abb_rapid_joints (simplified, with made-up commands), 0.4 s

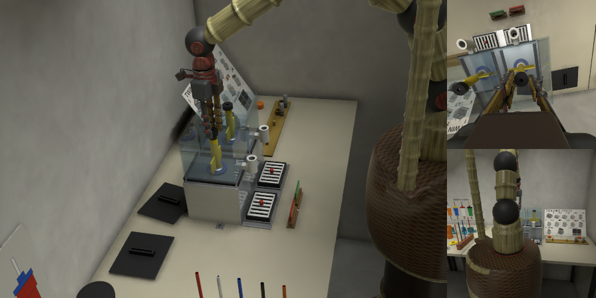R joints -45 20 25 78 0 57 -166, 478 456 310, -1 0 -100, -51 86 0, 33. Torso joints 341. Base. Camera -666 1104 1164, 70 -42 -58, -57 -82 -10
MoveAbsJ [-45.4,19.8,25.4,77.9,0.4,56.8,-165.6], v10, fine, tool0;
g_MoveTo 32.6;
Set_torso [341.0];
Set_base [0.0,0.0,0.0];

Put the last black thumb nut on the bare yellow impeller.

MoveAbsJ [-45.4,19.7,26.0,78.4,0.2,55.3,-163.9], v20, fine, tool0;
g_MoveTo 27.0;
Set_base [0.1,0.1,0.0];
